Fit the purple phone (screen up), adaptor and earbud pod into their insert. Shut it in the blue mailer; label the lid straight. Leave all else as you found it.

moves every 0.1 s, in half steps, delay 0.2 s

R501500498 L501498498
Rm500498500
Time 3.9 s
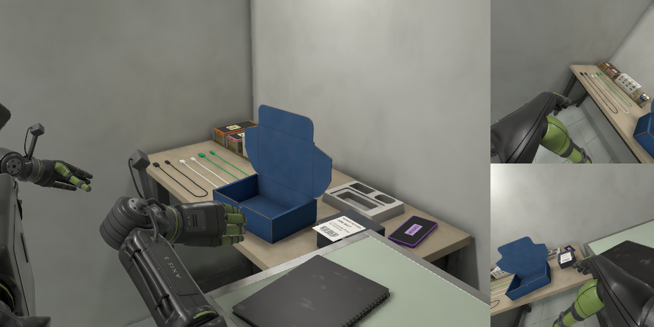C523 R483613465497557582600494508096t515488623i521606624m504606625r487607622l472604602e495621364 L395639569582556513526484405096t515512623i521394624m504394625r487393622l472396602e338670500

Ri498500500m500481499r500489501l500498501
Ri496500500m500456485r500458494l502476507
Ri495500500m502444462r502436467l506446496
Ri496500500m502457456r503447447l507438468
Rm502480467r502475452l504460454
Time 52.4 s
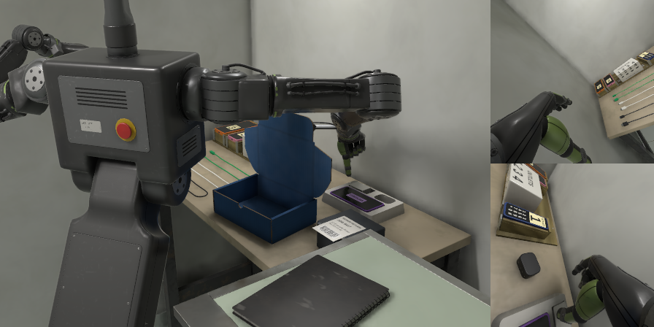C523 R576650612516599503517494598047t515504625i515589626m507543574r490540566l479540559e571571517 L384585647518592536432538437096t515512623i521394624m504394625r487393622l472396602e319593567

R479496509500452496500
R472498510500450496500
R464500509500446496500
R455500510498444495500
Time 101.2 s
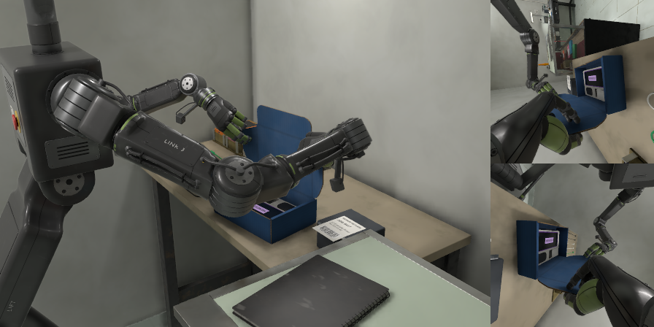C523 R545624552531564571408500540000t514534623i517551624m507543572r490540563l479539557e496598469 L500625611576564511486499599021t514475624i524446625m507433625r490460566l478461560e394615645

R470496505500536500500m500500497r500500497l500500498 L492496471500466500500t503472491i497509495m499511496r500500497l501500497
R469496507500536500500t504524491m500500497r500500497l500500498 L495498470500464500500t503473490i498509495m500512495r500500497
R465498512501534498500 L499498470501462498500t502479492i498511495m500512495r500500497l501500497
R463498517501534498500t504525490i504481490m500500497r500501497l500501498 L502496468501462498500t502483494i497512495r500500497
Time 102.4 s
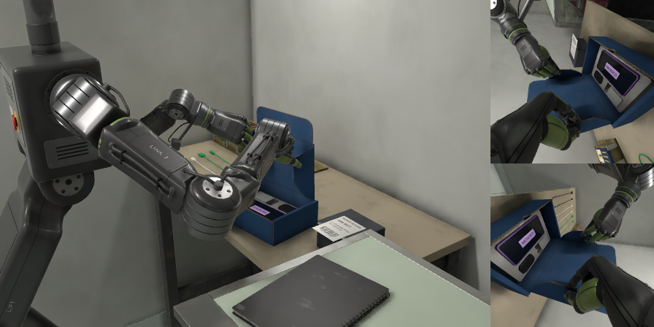C523 R532624558565563542446499584000t516537623i517549624m507544563r490542557l478541552e486599450 L502626594551563558425500566000t517463623i525451625m505448622r491459557l479460552e406630619

hold
Lt501476490r500499499l500499499
R496500500 L497500497
R492504488500498496500 L493506486503502499500
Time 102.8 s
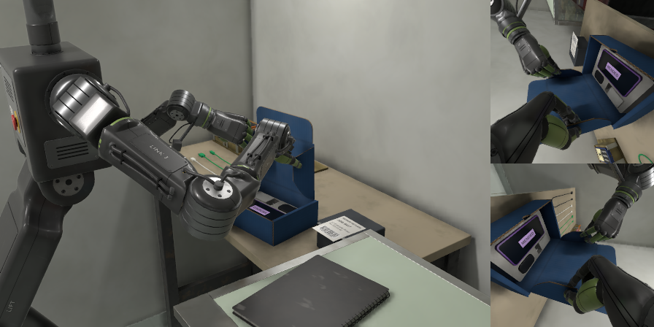C523 R532624558565563542446499584000t516536623i517549624m507545563r490542556l478542551e486599450 L502626593550563559424500565000t517464624i525452625m505450620r490459557l478459551e408630619

R485510474503496493500 L485514474506500496500
R477520467506496490500 L476522469509500493500t500477490i494516492m500500501r500499500
R472526467509498484500 L471530466513502490500
R469534470509500482500 L470536468515502489500
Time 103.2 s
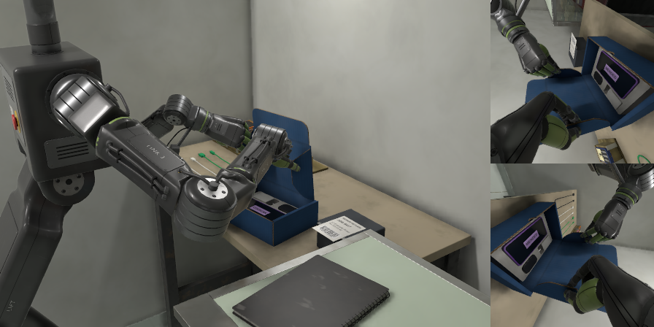C523 R530626556566561544445500583000t516537623i517549624m507545563r490542556l478542551e484598446 L501627591551561561423500564000t516464624i525452625m505450620r490458556l478458551e406631617

R469538475509500484500 L471540471515502489500t502478491i495518491m500501499
R470540479509500484500 L473544476515502489500
R473544480509500484500 L477548478515502489500
R474546483511498485500 L478550480515502489500
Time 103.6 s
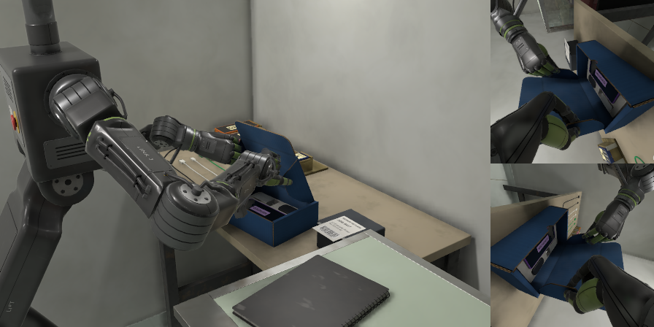C523 R524633549573547549444500583000t516536623i517549624m507545563r490542556l478542551e477596438 L495634585557548567423501564000t515464623i523451625m506450621r490457556l478458551e398636614

R478546485509498484500 L481552484515502491500
R484544487507500488500 L486548486514502493500
R486538492506500491500 L490542487510502496500t501483494i496513494
R491522496502500494500 L492526493t500494498i498505498
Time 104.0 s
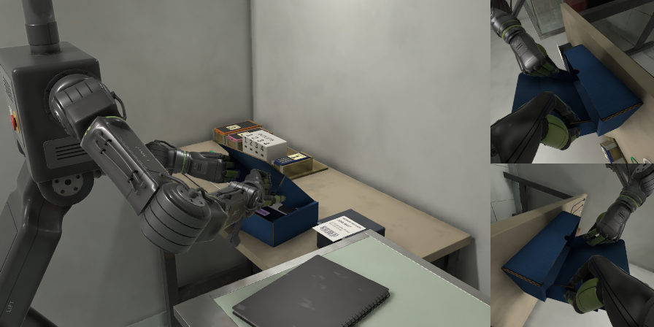C523 R520642545578535552444500583000t517536623i517548624m507545563r490542556l478542551e474595434 L491643581561535571424501565000t515464623i524451625m506451620r490457556l478458551e389640611

L495512496502500501500t500501500i500499500m500499500
Rt500523490r500501500 Lt500502499i500497500m500496500
Lt501504499i501492501m500494500
Lt501505500i500485500m500492503r500501502l500502504
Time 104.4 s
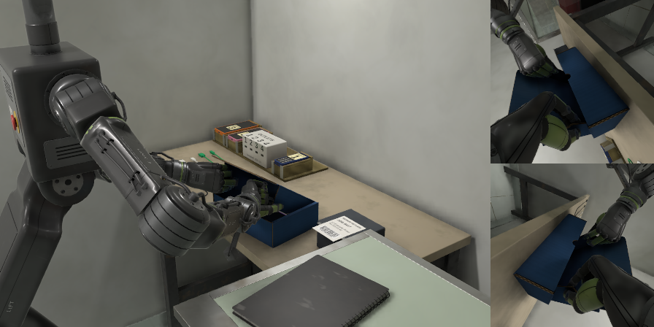C523 R519646544579531553444500583000t517536623i517548624m507545563r490542556l478542551e473596434 L490647580561531573424501564002t514467624i523451625m506450620r490457556l478458551e386641610

Lm501492504r500502506l500501503
Lt501502501i500492500m501493504r500501504l501502506
Lm501495502r500501503
Lt501498500m500497501r500500502l500500503
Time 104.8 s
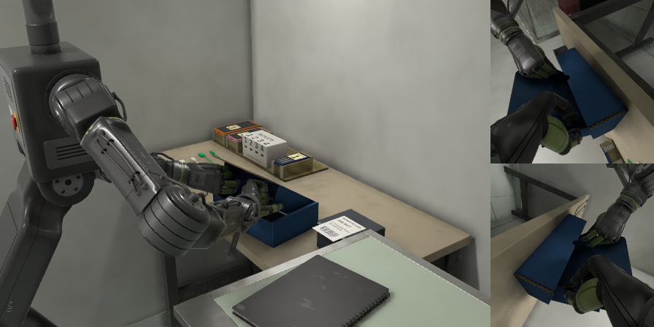C523 R519646544579531553444500583000t517536623i517548624m507545563r490543556l478542551e473596434 L490647580561531572424500565020t514474624i524438625m506441623r490459560l478460554e386641609

L496498498m500498501l500500502
L487492488t501496500r500500502l500500502
L474486474t501499500i500497500m500496501r500500502
L459476457496498498500t501499499m500497500r500500502
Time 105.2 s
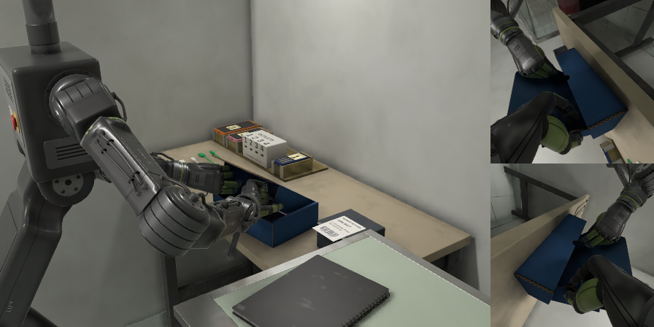C523 R519646544579531553444500583000t517536623i517548624m507545563r490543556l478542551e473596434 L490648580561531573424500565024t515475625i524436626m506437625r490459562l478460557e386641609

L449468449493494497500i500498500r500500502e486512460
L445456445481486492500
L445446445470478490500t499505500i500494500m500493500r500501501
R499500502 L462440456462474487500t499508500i500490500m500490500r500501501
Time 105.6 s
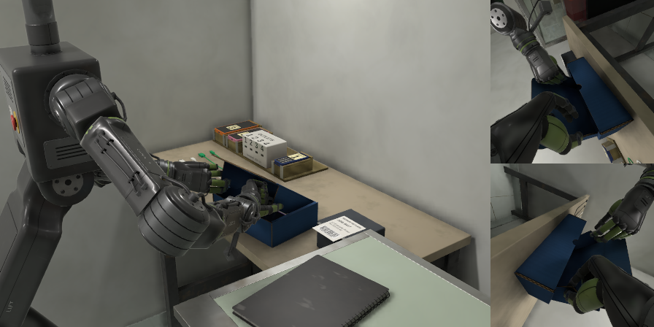C523 R519646544579531553444500583000t516536623i517548624m507545563r490543556l478542551e473596434 L481642570560533573422504562025t516474624i524434626m506434625r490459565l478461559e384643604

L485444472464472487500
L498466488477482493500m500495500
hold
L498498504
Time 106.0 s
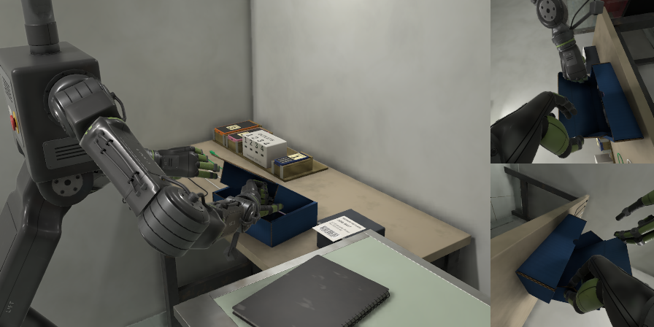C523 R519646544579531553444500583000t516536623i517548624m507545563r490543556l478542551e473596434 L474631561550548573413525543042t515481624i524425626m506425625r490460566l478461559e381645586

hold
hold
hold
hold
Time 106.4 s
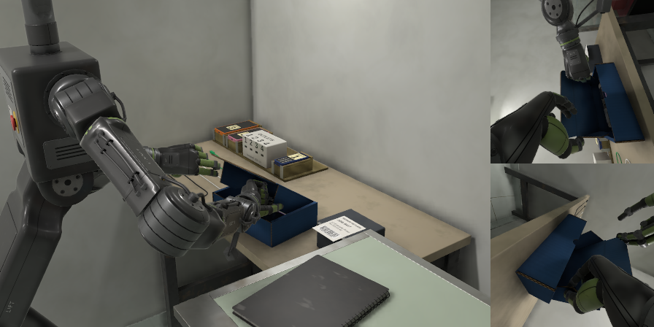C523 R519646544579531553444500583000t516536623i517548624m507545563r490543556l478542551e473596434 L474631561549548572413525542043t515482624i524424626m506424625r490460566l478461559e381645584

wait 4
L503482503494496498500e526496504
L507460503489492495500e550492505
L513434505485490494500e576484503
L515426506483488495500e593476506
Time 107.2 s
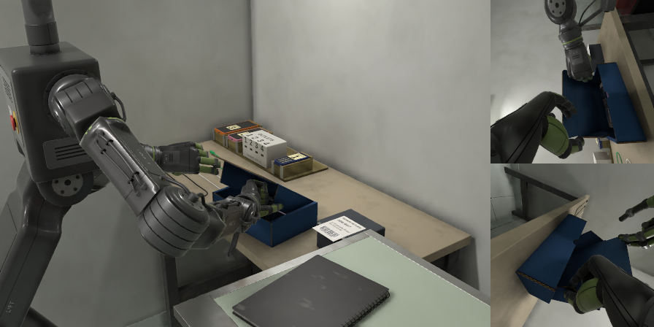C523 R519646544579531553444500583000t516536623i517548624m507545563r490543556l478542551e473596434 L475628561549549572413528540043t515482624i524424626m506424625r490460566l478461559e383645585

L509448504486490497500e586472522
L504480502494496498500e568472539
L498498504e558474548
L497500503e555470546
